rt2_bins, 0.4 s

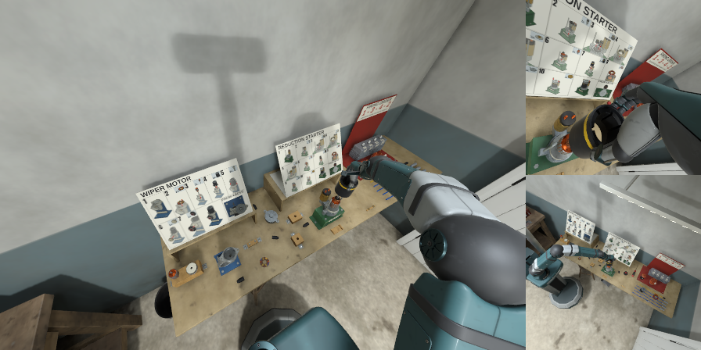R 533 483 356, 0 -1 -100, 71 71 -1, 69, tips 16 7 125, 24 91 125, 6 91 125. Base. Head 62 50. Camera -24 242 961, 30 57 -77, 88 -47 0

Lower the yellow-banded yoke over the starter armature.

0 128 129 121 128 128 128 112 128 128 128 128 128 128 128 128 128 128 128 128 128 128
